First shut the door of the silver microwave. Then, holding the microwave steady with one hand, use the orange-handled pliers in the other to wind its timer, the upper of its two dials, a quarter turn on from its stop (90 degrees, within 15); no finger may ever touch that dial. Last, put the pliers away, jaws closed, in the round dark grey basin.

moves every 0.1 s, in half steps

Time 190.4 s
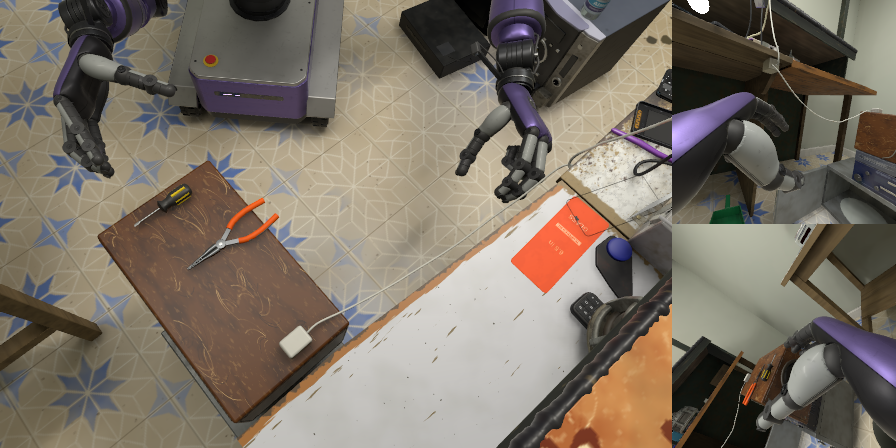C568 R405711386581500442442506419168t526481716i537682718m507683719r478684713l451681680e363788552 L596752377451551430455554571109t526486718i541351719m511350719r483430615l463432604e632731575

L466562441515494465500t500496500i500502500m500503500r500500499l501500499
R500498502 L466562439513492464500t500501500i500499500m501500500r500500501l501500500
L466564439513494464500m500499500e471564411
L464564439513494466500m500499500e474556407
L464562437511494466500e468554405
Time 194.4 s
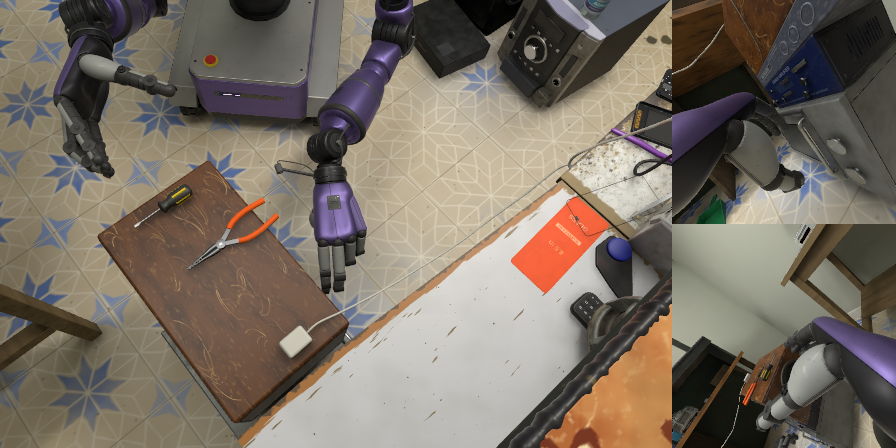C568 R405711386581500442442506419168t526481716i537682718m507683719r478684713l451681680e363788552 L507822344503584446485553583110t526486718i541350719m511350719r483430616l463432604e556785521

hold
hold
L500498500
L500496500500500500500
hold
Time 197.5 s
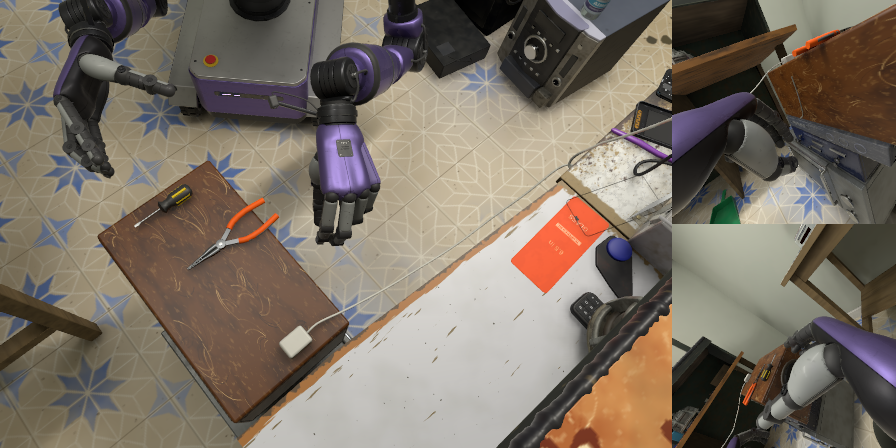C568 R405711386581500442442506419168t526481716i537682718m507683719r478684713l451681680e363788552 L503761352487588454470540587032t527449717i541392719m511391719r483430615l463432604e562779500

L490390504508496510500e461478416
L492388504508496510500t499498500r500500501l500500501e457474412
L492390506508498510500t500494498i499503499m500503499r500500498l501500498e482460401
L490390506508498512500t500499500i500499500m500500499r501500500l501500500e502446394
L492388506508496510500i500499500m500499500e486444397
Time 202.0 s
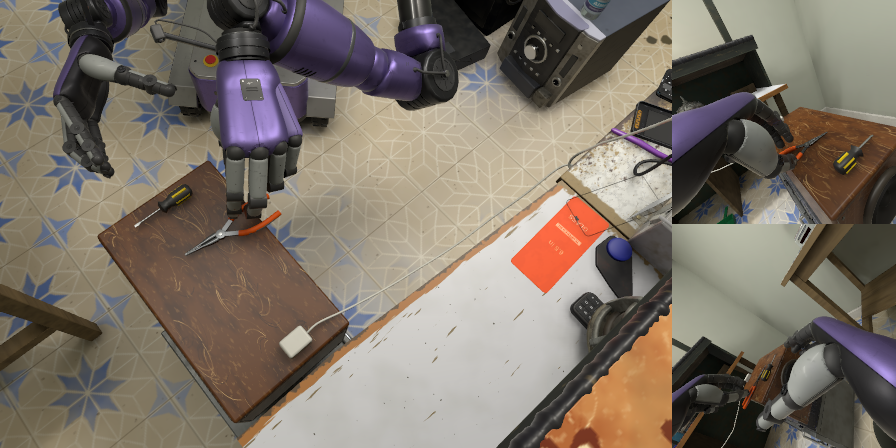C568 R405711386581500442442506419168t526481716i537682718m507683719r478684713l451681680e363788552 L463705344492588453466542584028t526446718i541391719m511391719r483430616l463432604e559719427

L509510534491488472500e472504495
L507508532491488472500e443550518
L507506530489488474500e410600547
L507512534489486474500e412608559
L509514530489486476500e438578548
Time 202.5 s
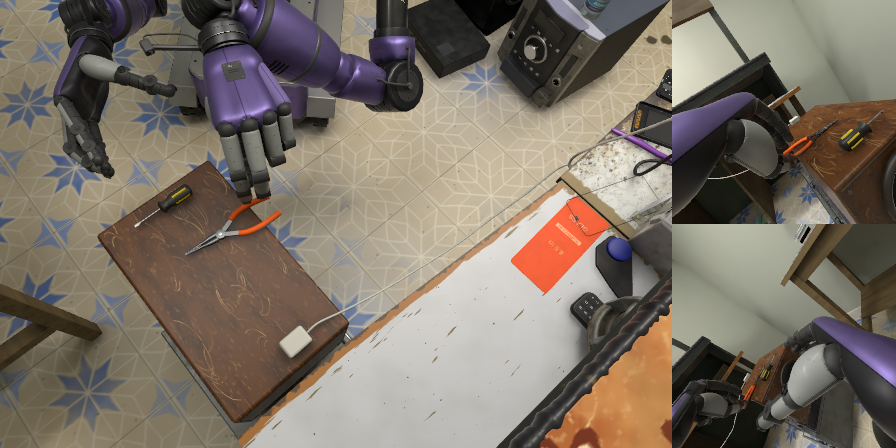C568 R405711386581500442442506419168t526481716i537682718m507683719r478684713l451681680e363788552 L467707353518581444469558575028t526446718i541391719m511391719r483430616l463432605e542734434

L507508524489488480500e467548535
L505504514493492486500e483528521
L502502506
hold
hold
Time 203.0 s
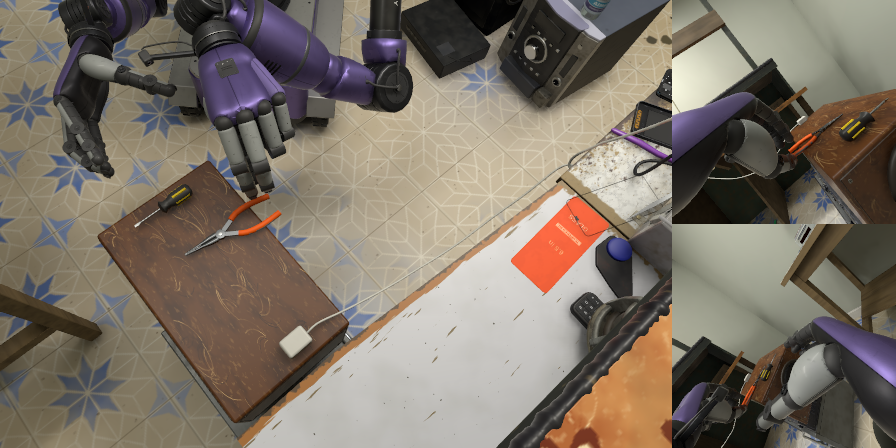C568 R405711386581500442442506419168t526481716i537682718m507683719r478684713l451681680e363788552 L469708355527577442471564571028t526446718i541391719m511391719r483430616l463432605e537740438

hold
hold
L496504496500494500500e484512509
L492512488500490500500e467518515
L493518484500488500500
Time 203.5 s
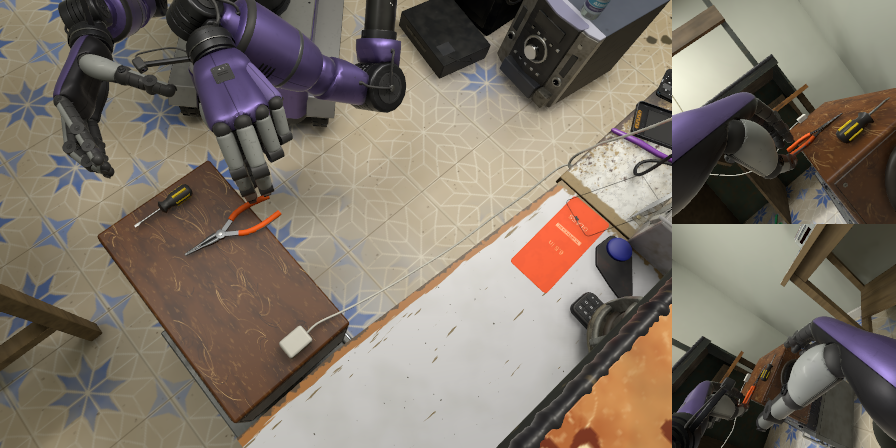C568 R405711386581500442442506419168t526481716i537682718m507683719r478684713l451681680e363788552 L468710353529577444467563570028t526446718i541391719m511391719r483430616l463432605e533741439

L497520482498490500500
L499516484498494498500
L500516488
L502510492
L504506494
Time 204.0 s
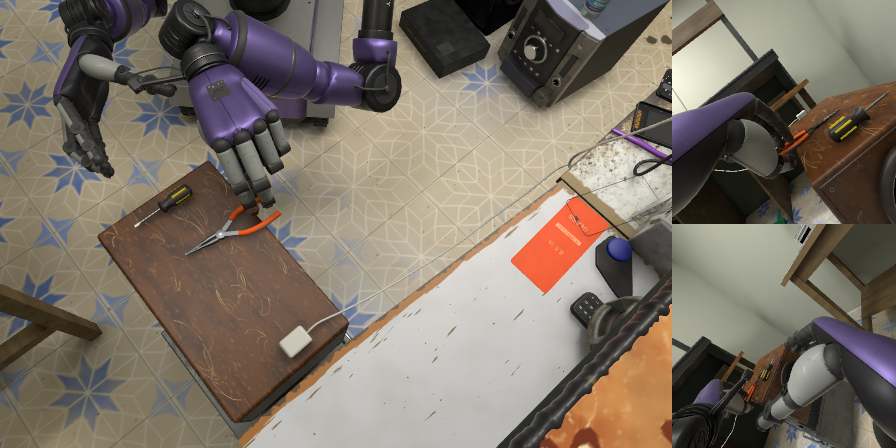C568 R405711386581500442442506419168t526481716i537682718m507683719r478684713l451681680e363788552 L469714349533577445464564568028t526446718i541391719m511391719r483430616l463432605e531742440

L502502498
hold
hold
hold
Lt500496500i500504500m500503501
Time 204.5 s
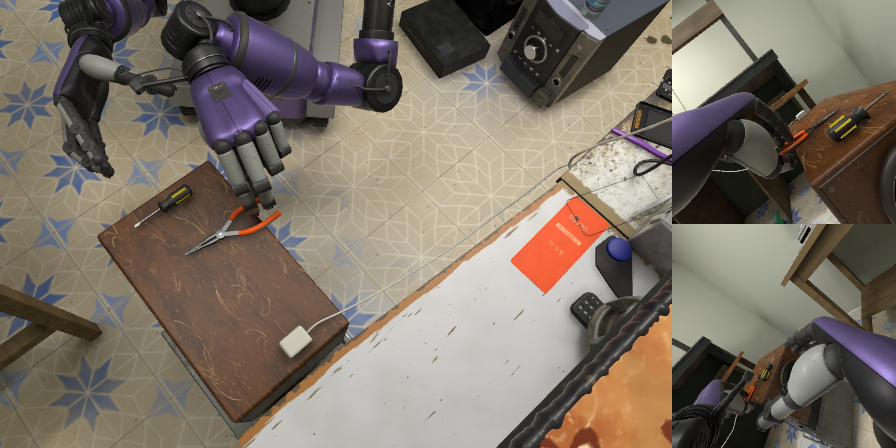C568 R405711386581500442442506419168t526481716i537682718m507683719r478684713l451681680e363788552 L469715349532577445465564568028t526445718i541391719m511391719r483430616l463432605e532743440

Lt500495500m500504501
Lt500495500i500505500m500505500
Lt500495500i500505500m500506500
Lt500496500i500505500m500506500
Lt500496500i500505500m500505500
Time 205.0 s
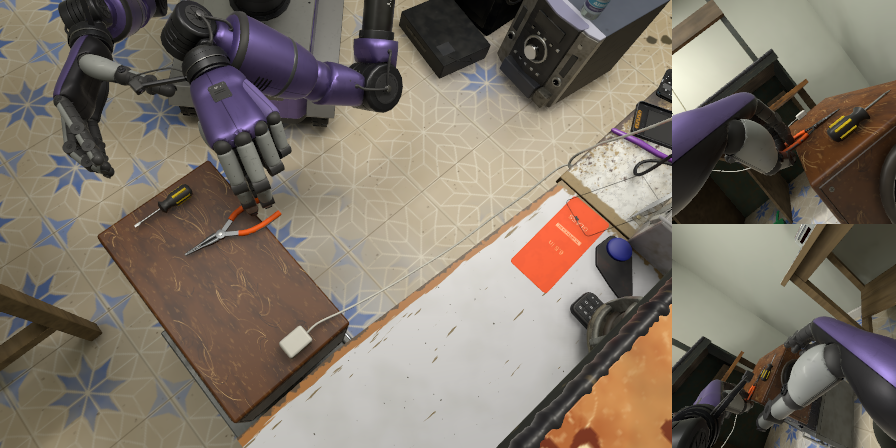C568 R405711386581500442442506419168t526481716i537682718m507683719r478684713l451681680e363788552 L469715349532577445465564568012t527438718i542399719m511400720r483430616l463432605e532743440

Lt500495500i500505500m500506500
Lt499500500i500505500m500501500
Lt500498499i500501499m500502499
Lt501487496i499505498m499506497r500499497l501500498
Lt502474491i498510496m499512494r500500495l501499495
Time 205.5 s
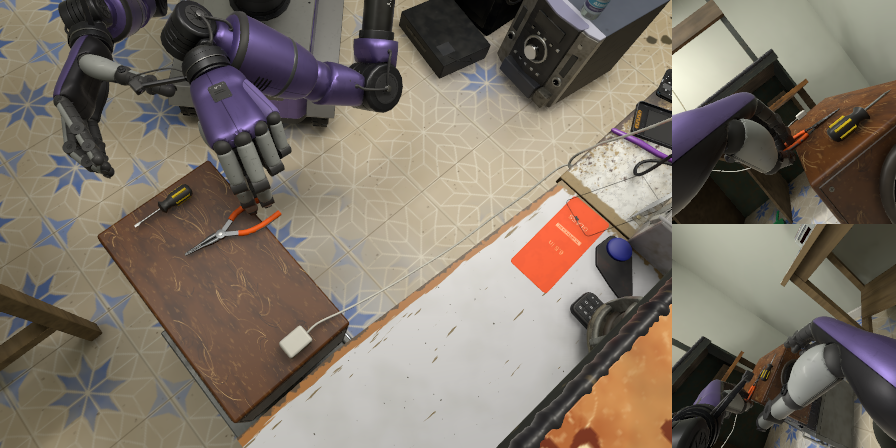C568 R405711386581500442442506419168t526481716i537682718m507683719r478684713l451681680e363788552 L469715348532577445465564568009t527437718i542402719m511402720r483430615l463432604e532743440

Lt503466487i497515494m499516492r500500495
Lt503468488r500500495l501499496
L500490500r500499495l501499496
L500484500r500499495l501499496
L500480502r500499495l501499496
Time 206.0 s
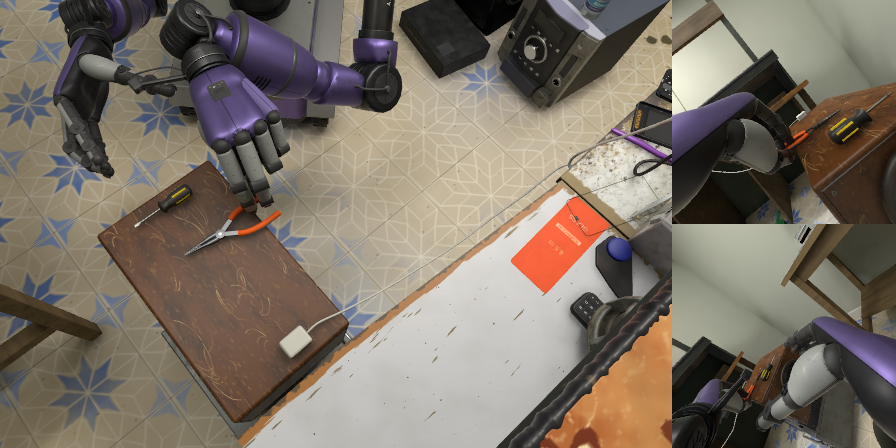C568 R405711386581500442442506419168t526481716i537682718m507683719r478684713l451681680e363788552 L469713348532577445465564568006t527435717i542403719m512402719r483429606l463430596e531742440

L500478504r499499495l500499496
L500484502
Lr499499496l500499496
hold
Lr500498497l500499497
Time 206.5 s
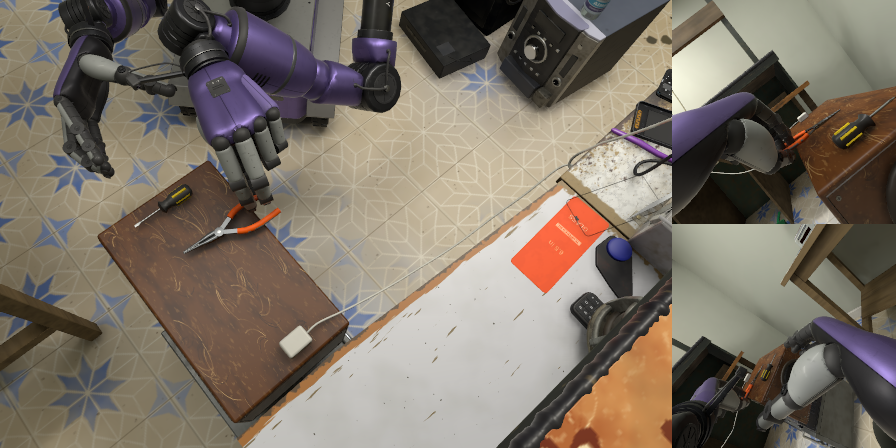C568 R405711386581500442442506419168t526481716i537682718m507683719r478684713l451681680e363788552 L469711348532577445465564568006t527435717i542403719m512402719r483428600l462428590e530741439

hold
Lr500497498l500499499
R498512500498498504500 L502488504
R496536498496494510500 L508472508
R494558496491490514500e419498517 L520464513498504502500
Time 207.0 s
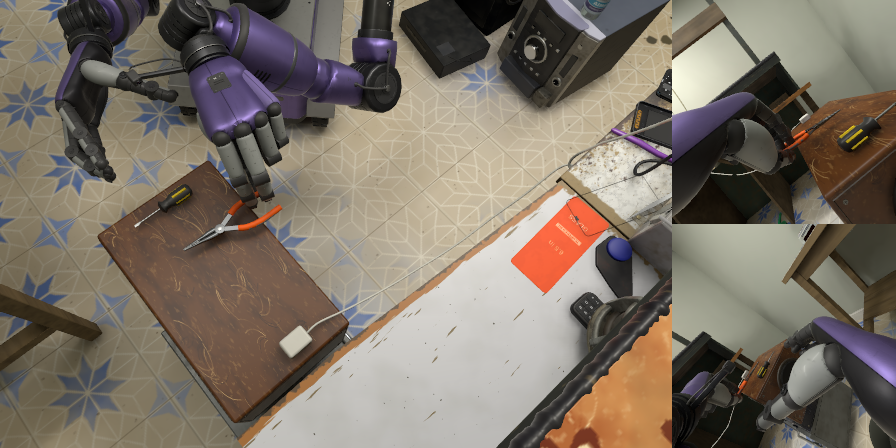C568 R405717386583503444444500417168t526481716i537682718m507683719r478684713l451681680e357788553 L470708349532577444465564568006t527435717i542403719m512402719r483425598l461427589e530740438

R494572496489486518500e399494518 L539464518500508502500
R492582494489486518500e375486511 L557472522502514502500
R488584494491488518500e366478503 L571482525502520502500
R490582496491488520500 L583492525502522502500
R490580496493488520500 L589498525502522502500
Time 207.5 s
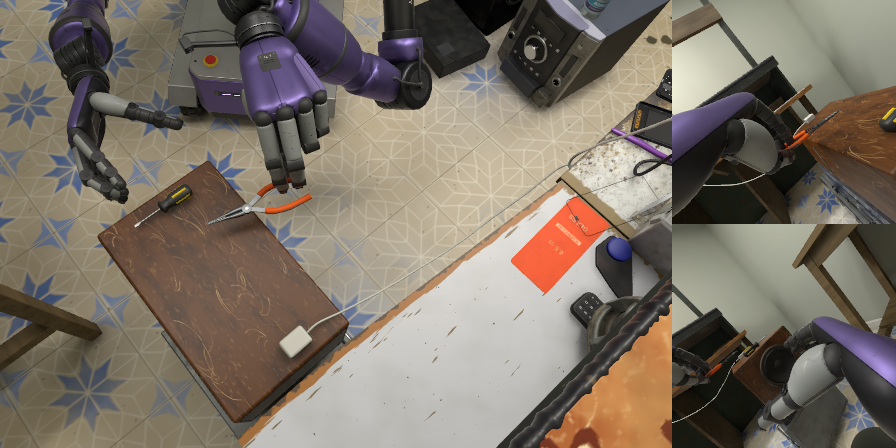C568 R404739384589513456458481411168t526481716i537682718m507683719r478684713l451681680e321782555 L487703355520579442477562575006t527435717i542403719m512402719r483425598l461427589e550744442

R490578496493488520500 L587498525500522502500e620524555
R490578496493488520500 L585498525500522502500e622516559
R490578494493488522500 L585500523502520502500e616512565
R490578494493488522500 L585504523506518502500e609506568
R492578494493488522500 L575514521512512504500e584502557
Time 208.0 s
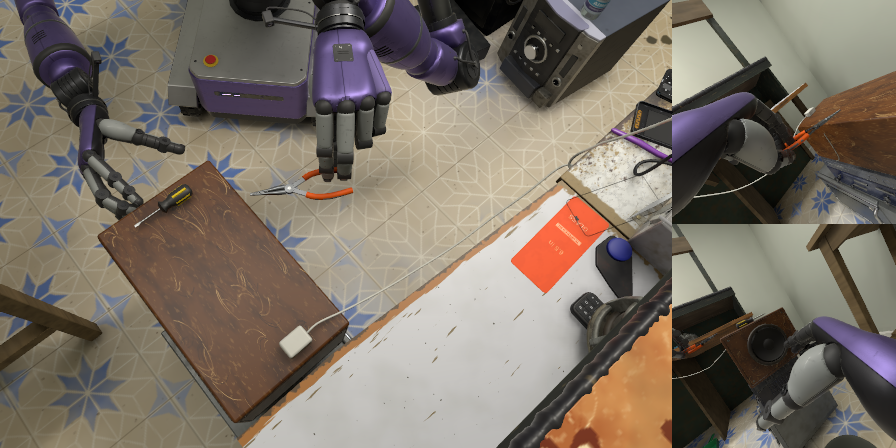C568 R402762383590525464474466410168t526481716i537682718m507683719r478684713l451681680e287766545 L509704361505582443494558581006t527435717i542403719m512402719r483425598l461427589e584747459

R490582494493486522500 L563526518520504505500e551500538
R488588492495486524500e416414405 L547538514526498505500e518500513
R486588491495486526500e439426410 L528540509528490505500e484500487
R490590494493484528500e463442415 L514542507530484503500
R494592490493482526500e481452413 L506544504532484501500
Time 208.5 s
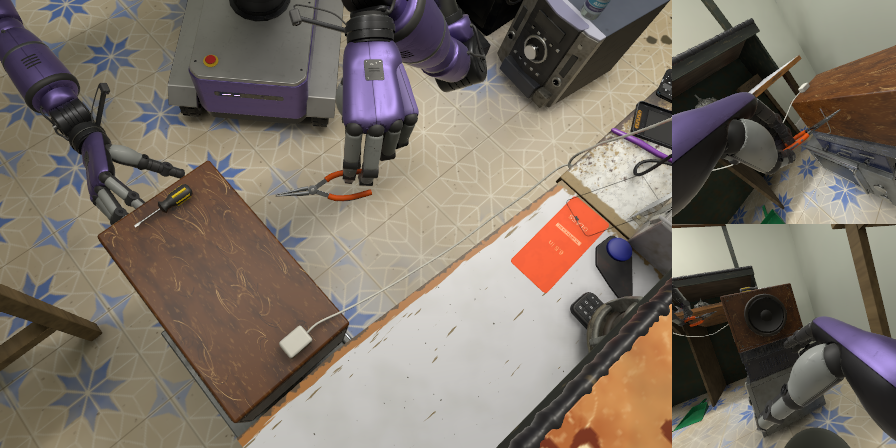C568 R401788381588540473494452412168t526481716i537682718m507683719r478684713l451681680e269747525 L519717366500594465488535593006t527435717i542403719m512402719r483425598l461427589e590747462

R503588484495484524500e497464412 L506544504532486503500
R511574476497490520500e511480422 L506538502528488503500
R517560475499494516500 L502530502524490501500e513464470
R525554469500496512500 L502530502522490501500t504469489r499499499e571420469
R536556455 L510538502528490503500e587404473
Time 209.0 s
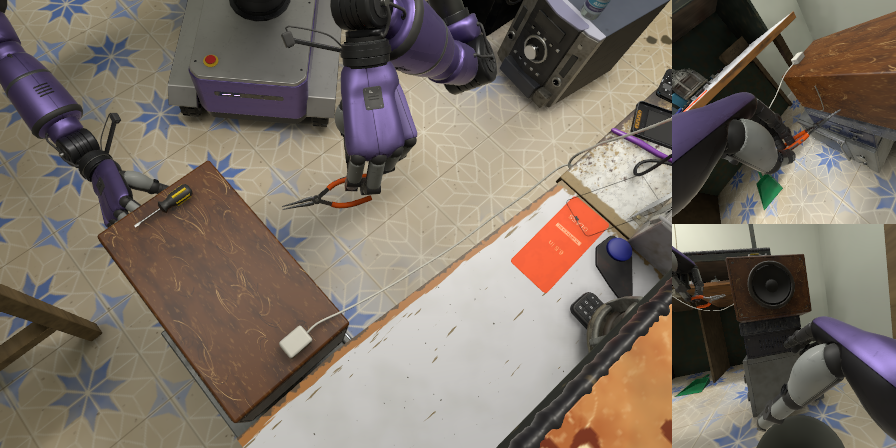C568 R405808374585548478508448415168t526481716i537682718m507683719r478684713l451681680e273744507 L520729368500599490477510597006t527435717i542403719m512402719r482425598l461427589e591738454

R548560444502500508500 L514548505532488507500e569416481
R554558438502502506500 L512550504534486509500e545436486
R555554436 L508548506532486511500e526456489
R555552434 L504550506530484513500e516470493
R552548440 L500556508528482513500e512478494
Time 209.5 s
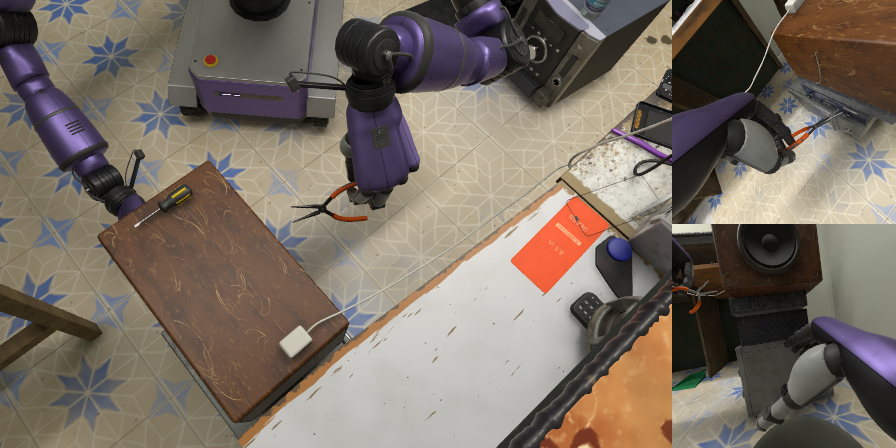C568 R420824357585548480510448415168t526481716i537682718m507683719r478684713l451681680e294751487 L521744372491597521463478590006t527434717i542402719m512402719r482425598l461427589e603721449

R542528456 L496556508524480511500e512478496
R527512467 L494554508522478511500e512478496
R521502475 L494556510522478513500e512478496
R519500481 L494560510522478513500e512480498
R517496485 L494560510522478513500e510480496
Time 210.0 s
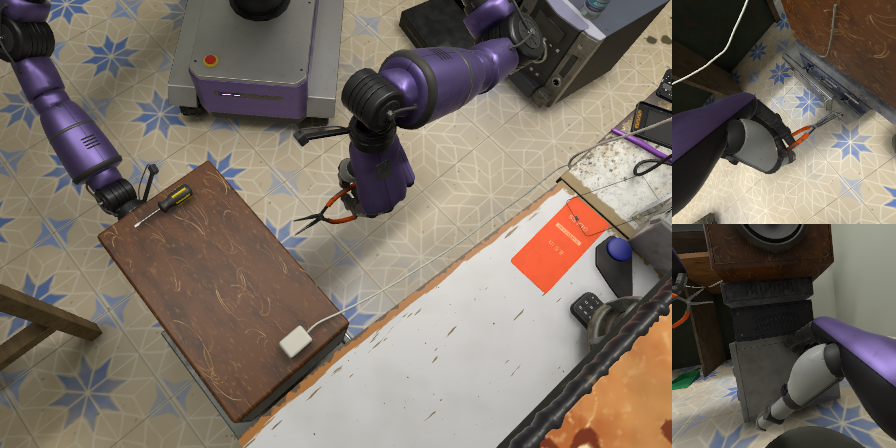C568 R427828348584550479509449415168t526481716i537680719m507682719r478684713l451681680e306752479 L518761376475588540450453573006t527434717i542402719m512402719r482425598l461427589e607714449

R510496488 L496556510522476513500e508478496
L496558510522476511500e508482496
Ri499505498m500504500 L494560510520478511500e502490496
Ri499508498 L496560512520478511500e494512500
Ri499508497m499505499 L496560512520476511500e486532505
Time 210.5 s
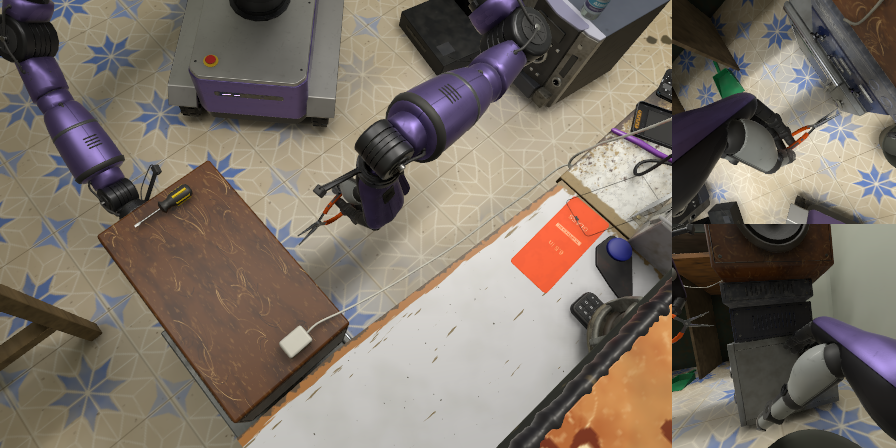C568 R427828347584550476507447415168t526481716i538678720m508680720r478684713l451681680e307754480 L515777379456573552443433547006t527434717i542402719m512402719r482425598l461427589e610710448

R508498496i499509497m499506499 L493564514522476511500e480540507
Ri499509497m499506499 L493564514522476511500
Ri499511496m499507499 L493562514522476511500
Ri499511496m499507499 L491564514520478511500
Ri499511496m499507500 L490570512520478509500
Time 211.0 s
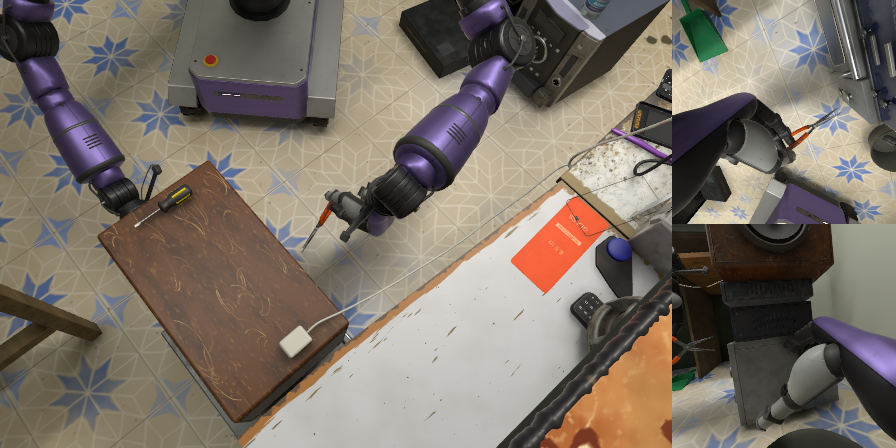C568 R427828348583550476507447415168t526481716i537680719m507682719r478684713l451681680e307754481 L511794383436554554444418516006t527434717i542402719m512402719r482425598l461427589e606720452

Ri499511496m499507500 L486576507520480509500
Ri499512496 L478586499514486507500
Rm499508499 L474586489506490502500e447536484
Ri498512495 L477566485
L484542487t503470489i496516494
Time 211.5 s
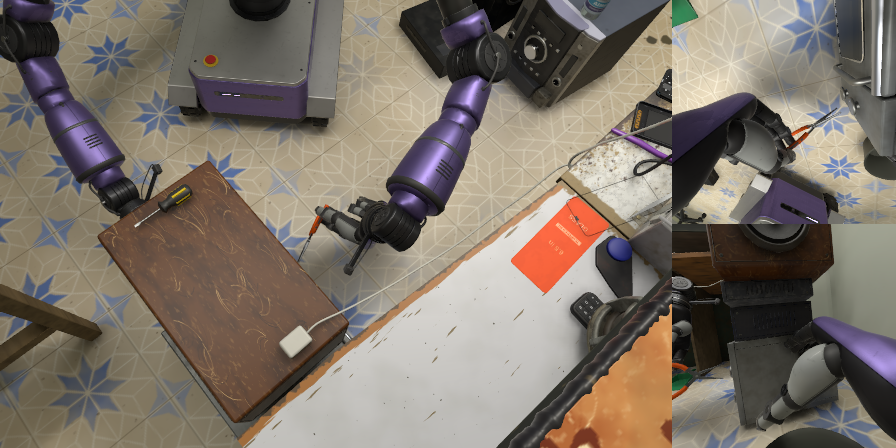C568 R427828348583550476507447416168t526481716i536682718m507682719r478684713l451681680e307755481 L505815381428543554449414500006t528434717i542402719m512402719r482425598l461427589e595730450

L490516492
Rm499508499
Ri500512495
Rm499509499 L502496500
hold
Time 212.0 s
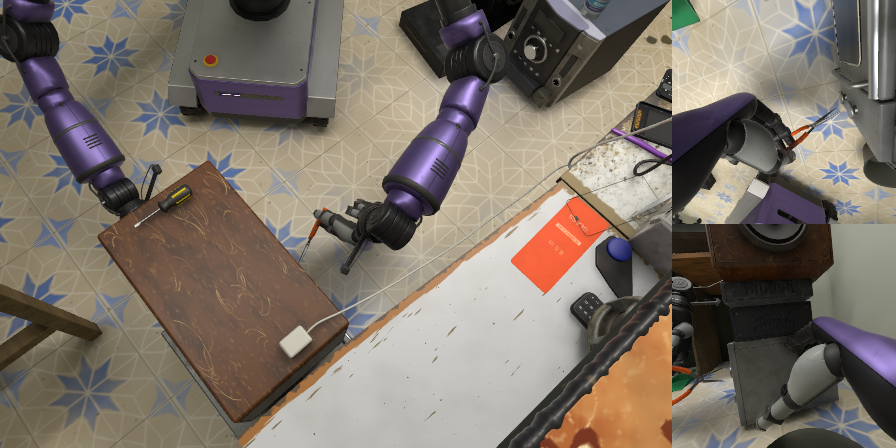C568 R427828348584550476507447415168t526481716i536681719m507682719r478684713l451681680e307755481 L504817380428546552447415502006t528434717i541402719m512403719r482425598l461427589e594731450

Ri500513495
L496496494496504502500
Rm498510499 L491498486494508502500
L485498481496506502500
L485498485
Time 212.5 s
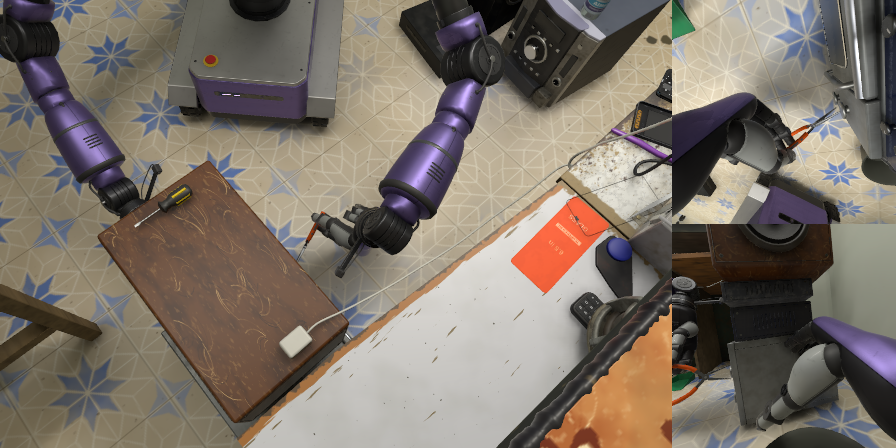C568 R427828348583550476507447416168t526481716i536683718m507683719r478684713l451681680e307755481 L502817377430546555449414506006t528434717i541402719m512403719r482425598l461427589e592731448

L486498491498500500500
L490496494
L490496492
Ri500510496 L490498492
L488500502490500492500
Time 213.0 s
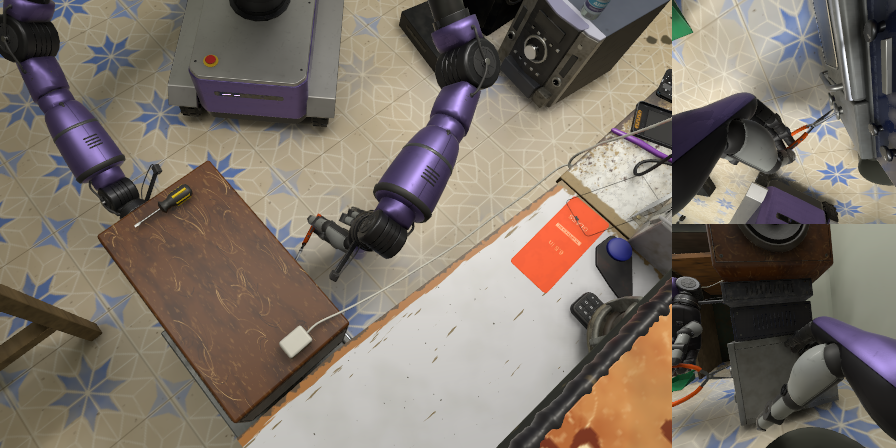C568 R427828348584549476507447416168t526481716i536684718m507683719r478684713l451681680e307755481 L500817375431547554447415507006t527434717i541402719m511403719r482425598l461427589e588730446

L484502507479500483500
L479504513471498479500
Ri501509496 L481506513471498479500
L482508511475500481500
Ri501509497 L484510509477502481500e492502496
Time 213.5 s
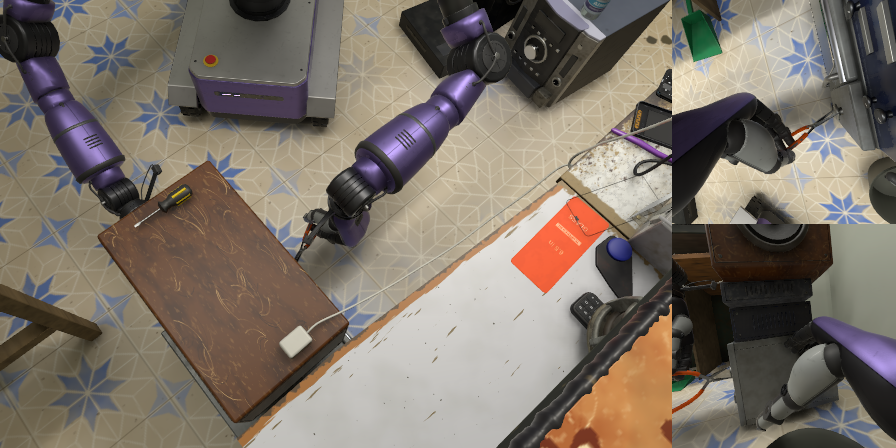C568 R427828348584549476507447415168t526481716i537682718m507682720r478684713l451681680e307755481 L497821379444573538431433527006t526435717i541402719m511403719r482425598l461427589e596731451

Rm498510498 L484510509475500479500
L484510509475500479500
L486512507475500479500
Ri500506498 L486514507475502479500
Ri499506498 L486514507475502479500
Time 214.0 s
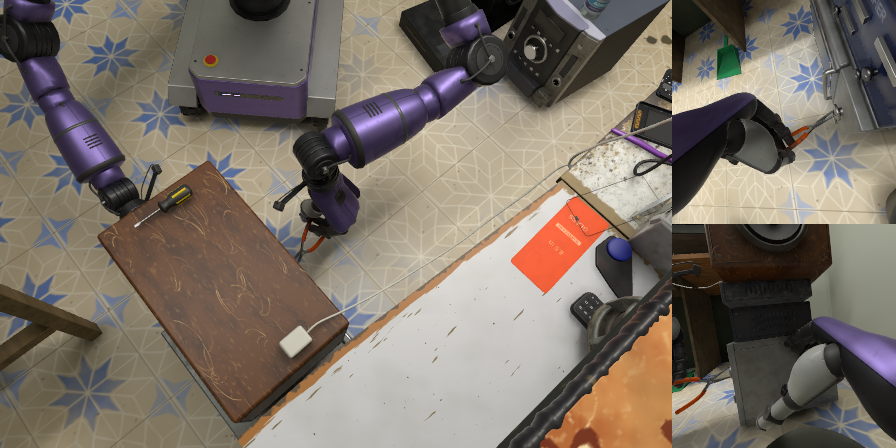C568 R426828348584549476507447415168t526481716i538684717m506684719r478684713l451681680e307755481 L495825381460590519420456540006t526435717i541402719m511403719r482425598l461427589e595732452

L486516505475500479500
Rm499508499 L488518506475500479500
L490516504475500479500e456520490
Rm500508499 L490516504473500477500e452520488
L490518502473500477500e448524490
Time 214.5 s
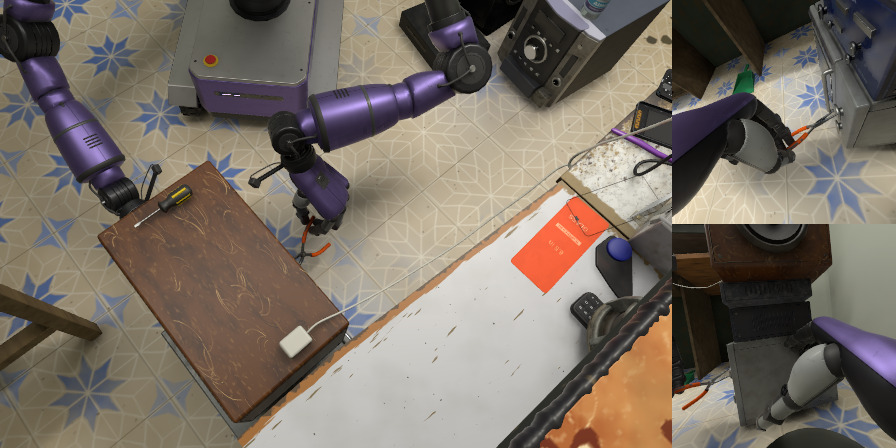C568 R426828348584549476507447415168t526481716i537683718m506684719r478684713l451681680e307755481 L494832382482598493413488548006t527435717i541402719m511403719r482425598l461427589e587737450

Ri499506497 L490520502473498479500
L494518500473498477500
L494518500473500477500
Ri498501500m500508499 L494520498473500477500
Ri498498501 L496520496473500477500e438526498
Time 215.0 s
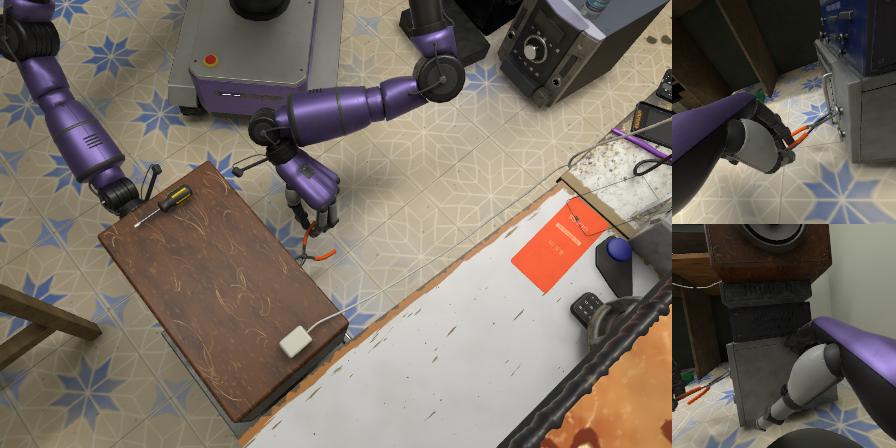C568 R426828347584549475506447415168t526481716i537683718m506683719r478684713l451681680e307755481 L494838382504595469414519547006t527435717i541402719m511403719r482425598l461427589e574744450

Ri498496502 L496518496471500477500e436524498
Ri498496501m501508499 L496518496471498477500
L498518494473498479500
Ri499500500m500509499 L504510500481500485500
Ri501504499m499510499 L512500508
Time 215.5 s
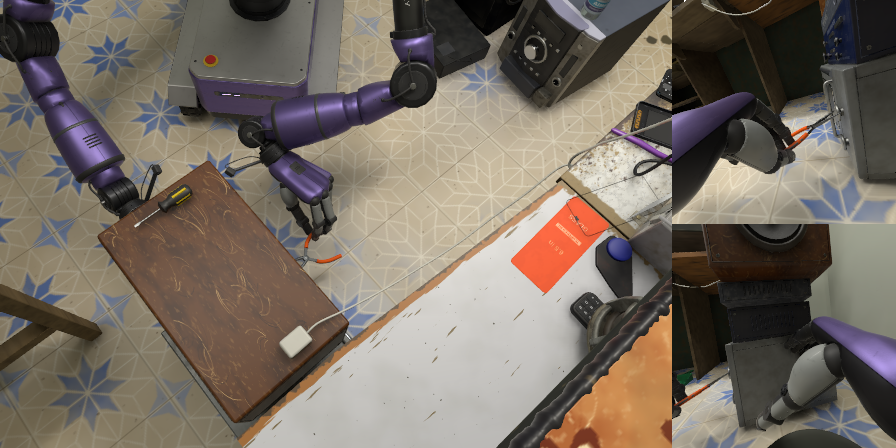C568 R426828347583550475506448415168t526481716i535678719m508682719r478684713l451681680e307755481 L496842381520584449420544540006t527435717i541402719m512403719r482425598l461427589e560751451

Ri501501500 L521496519e519514521
Ri502505499 L529498525e534528543
Rm498511499 L535492531e545548572
Ri501505498 L541482536e549554590
Ri501505498 L544478540e548548592
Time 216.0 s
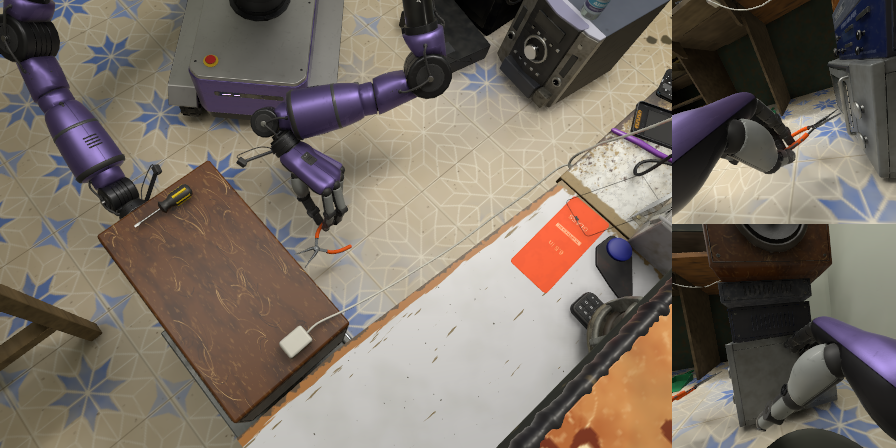C568 R426828347583549475506447415168t526481716i537679719m508682719r478684713l451681680e307755481 L505840389519586452419542542006t527435717i541402719m512403719r482425598l461427589e571759465

L550474542e549540588
Ri500505499m498511499 L548476540e541530576
Ri500504499m498512499 L527486523e518518543
L508496506e493510514
hold
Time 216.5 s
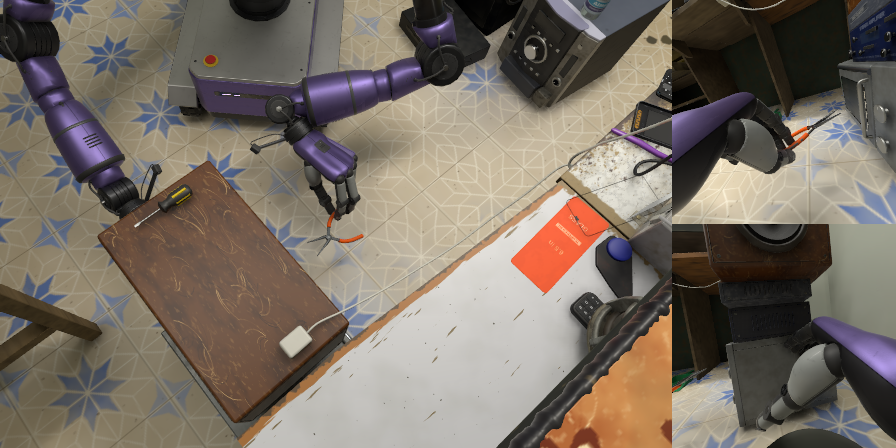C568 R426828347583549475506447415168t526481716i537681719m507683719r478684713l451681680e307755482 L513836395519585450419542541006t527435717i541402719m512403719r482425598l461427589e582764480

hold
R490488508504498502500i500503499 L476486507502504496500e482512507
R465480521502500500500m498512498 L451476516510512494500e471522517
R435472531500504498500i500501500m499505499 L427464525514516493500e457530524
R418472543498506498500i500499500m501493501 L413462529516520491500e447536528
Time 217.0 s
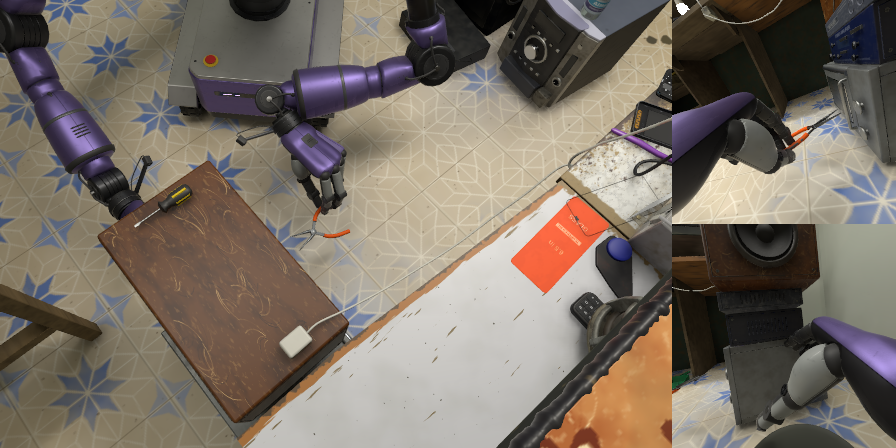C568 R416824352582550472503448415168t526481716i537683718m505694718r478684713l451681680e299755488 L501831399519588457426541553006t527434717i541402719m512403719r482425598l461427589e576768483

R412468543496508496500m501490501 L407460530518522491500e439536530
R414464539494508494500m501491501 L409460528516522493500e435534527
R415458533494508492500 L409460524516522493500e433528521
R417454529494506492500i500506498 L407466522518524493500e429524517
R419444521494504492500 L407468512518524493500t502470489e425526527
